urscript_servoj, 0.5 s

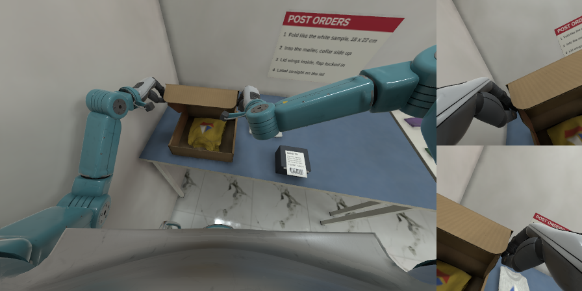R joints 100 26 -118 116 15 -80 132, 543 -75 252, 49 20 -85, 86 -25 44, 0, tips 14 42 124, 22 51 125, 4 50 125. L joints 26 20 -7 110 26 -62 21, 584 214 251, 41 -32 -85, -91 -4 -42, 0, tips 14 -42 123, 21 -51 125, 4 -50 125. Torso joints 375. Base. Camera 117 1 619, 56 1 -83, 1 -100 0
servoj([1.7474, 0.4602, -2.0628, 2.0321, 0.2655, -1.3947, 2.3040]) # right
rq_move(255) # right
set_thumb([0.014, 0.042, 0.124]) # right
set_index([0.022, 0.051, 0.125]) # right
set_middle([0.004, 0.050, 0.125]) # right
servoj([0.4533, 0.3481, -0.1191, 1.9162, 0.4475, -1.0866, 0.3669]) # left
rq_move(255) # left
set_thumb([0.014, -0.042, 0.123]) # left
set_index([0.021, -0.051, 0.125]) # left
set_middle([0.004, -0.050, 0.125]) # left
set_torso([0.375])
set_base([0.000, 0.000, 0.0000])

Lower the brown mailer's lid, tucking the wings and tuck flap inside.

servoj([1.6959, 0.4611, -2.0644, 2.0687, 0.2956, -1.3981, 2.3209]) # right
set_thumb([0.014, 0.044, 0.123]) # right
set_index([0.021, 0.049, 0.125]) # right
servoj([0.3853, 0.3762, -0.1145, 1.9522, 0.4801, -1.1421, 0.3741]) # left
set_thumb([0.015, -0.044, 0.123]) # left
set_index([0.022, -0.048, 0.125]) # left
